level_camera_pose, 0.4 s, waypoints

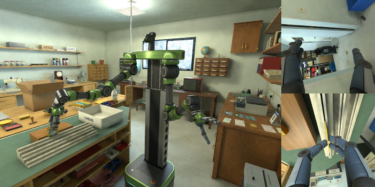R -606 460 946, -9 96 -28, 82 -9 -56, 0, tips 0 -8 145, 12 7 147, -12 7 146. L 410 391 762, 30 31 -90, -10 95 29, 126, tips 0 75 145, 12 -74 147, -12 -74 147. Base. Camera 587, 0 22 98, 100 -1 0
R348615486491596472582491444000t500500500i500500500m500500500 L603598441530531410490595529126t500500500i500500500m500500500 B500500500

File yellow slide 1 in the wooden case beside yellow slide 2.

R348610487t500508496i500492496m500494497
